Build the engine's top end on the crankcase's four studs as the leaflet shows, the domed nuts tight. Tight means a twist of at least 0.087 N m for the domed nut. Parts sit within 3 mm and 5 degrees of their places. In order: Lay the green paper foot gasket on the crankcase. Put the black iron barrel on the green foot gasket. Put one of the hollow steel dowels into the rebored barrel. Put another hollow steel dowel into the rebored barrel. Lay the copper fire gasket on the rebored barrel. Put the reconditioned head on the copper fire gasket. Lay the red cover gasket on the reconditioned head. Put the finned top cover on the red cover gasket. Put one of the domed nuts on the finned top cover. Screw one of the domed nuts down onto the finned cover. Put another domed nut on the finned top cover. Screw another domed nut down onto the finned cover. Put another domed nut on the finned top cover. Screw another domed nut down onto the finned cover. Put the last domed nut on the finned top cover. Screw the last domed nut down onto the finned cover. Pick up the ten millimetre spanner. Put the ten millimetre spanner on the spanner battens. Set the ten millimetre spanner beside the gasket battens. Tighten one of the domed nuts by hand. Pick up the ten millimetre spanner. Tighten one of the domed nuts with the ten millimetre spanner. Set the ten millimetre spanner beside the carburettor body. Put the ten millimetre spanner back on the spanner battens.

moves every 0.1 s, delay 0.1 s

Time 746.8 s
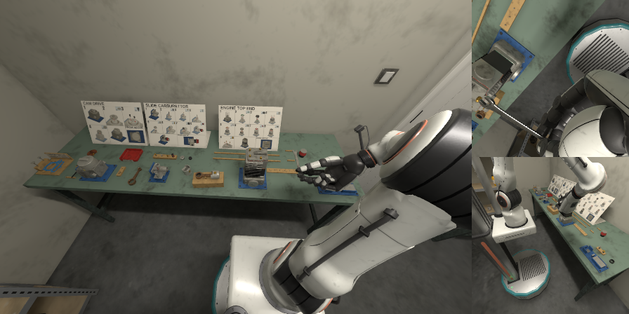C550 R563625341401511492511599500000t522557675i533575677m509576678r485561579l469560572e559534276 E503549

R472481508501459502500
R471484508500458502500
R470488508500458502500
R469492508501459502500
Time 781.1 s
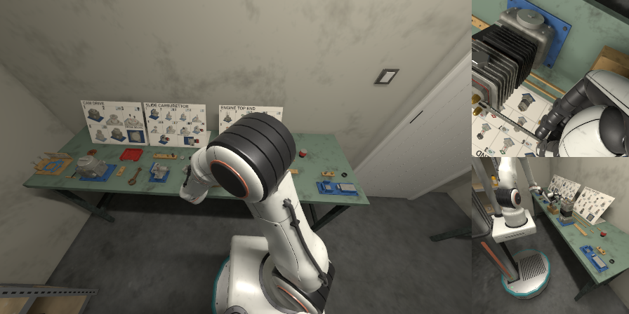C550 R486651385525484595510599514000t521554677i533575679m509575679r486561580l469559573e506542287 E503549

hold
R501498499
R501497499
hold
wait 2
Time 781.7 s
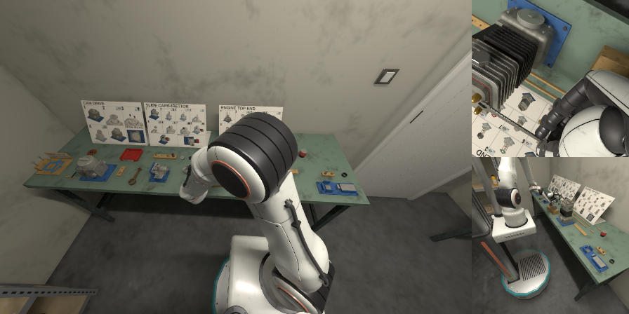C550 R486651385525484595510599514000t521554677i533575679m509575679r486561580l469559573e506542286 E503549

R500499499
R500500498
R501500497
hold
R503499498
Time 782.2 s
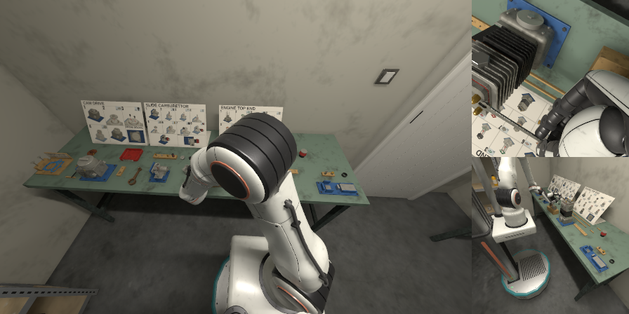C550 R486651384525484595510599514000t521554677i533575679m509575679r486561580l469559573e506542286 E503549

hold
R504499498
R504499498
R504499498
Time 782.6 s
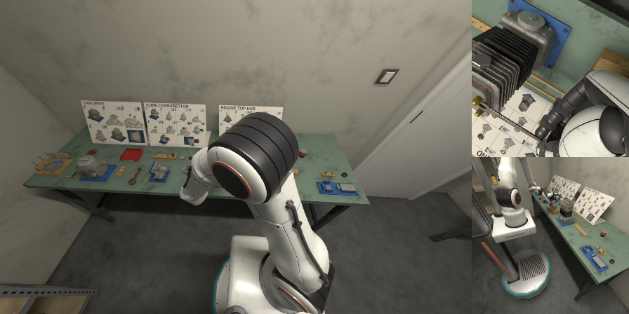C550 R487651384525484595510599514000t521554677i534575679m509575679r486561580l469559573e506542286 E503549

R503500498
hold
R503499499
hold
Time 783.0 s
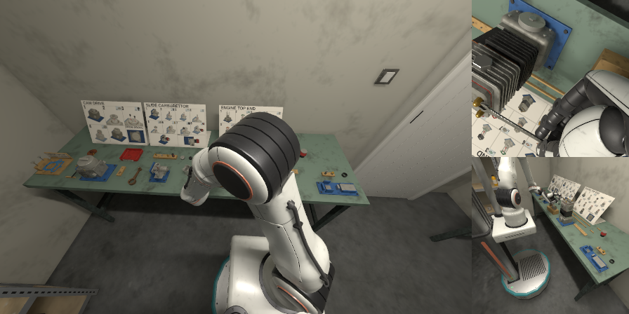C550 R487651383525484595510599514000t521554677i533574679m509575679r486561580l469559573e507542286 E503549

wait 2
R503499500500501501500
R503498500
R503498500499502501500
R502499500499502501500
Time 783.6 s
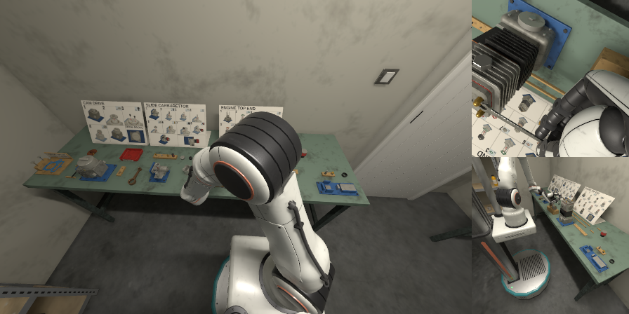C550 R487651384525484595509599514000t521554677i533574679m509575679r486561580l469559573e507541285 E503549

R503499500
R503498500500502501500
R503498501499502502500
R503498501499502502500
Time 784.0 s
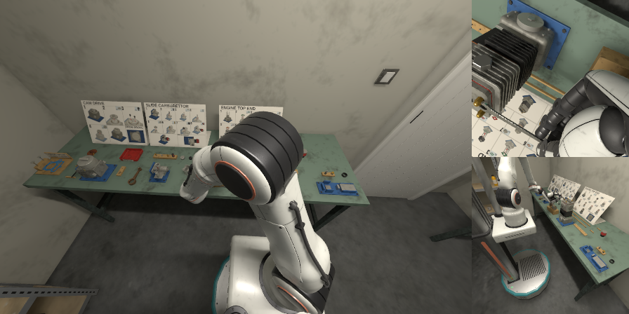C550 R487650384528486595508599513000t521554677i533574679m509575679r486561580l469559573e508541285 E503549

R503498501499502502500
R501498501
R500498501499501501500
R500498500499501501500
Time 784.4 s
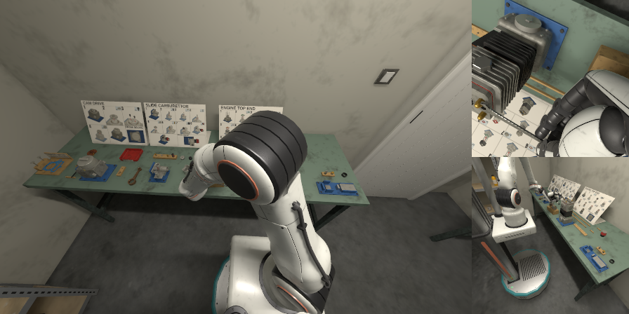C550 R488650385530488595506599511000t521554677i533574679m509575679r486561580l469559573e509541285 E503549

R500498500500501501500
R501498501500501501500
R501498501500501501500
hold
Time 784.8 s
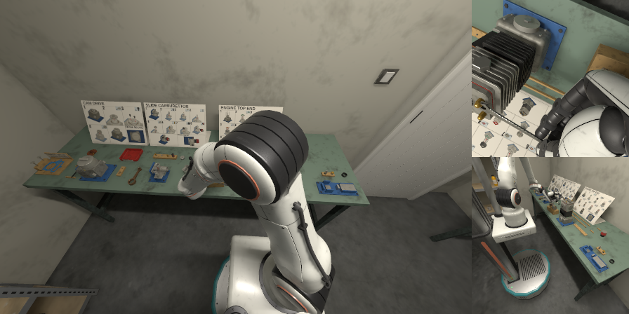C550 R488649385532489594505599510000t521554677i533574679m509575679r486561580l469559573e509541285 E503549

hold
R502499498499500501500
R503499497498499501500
R505499497498499501500
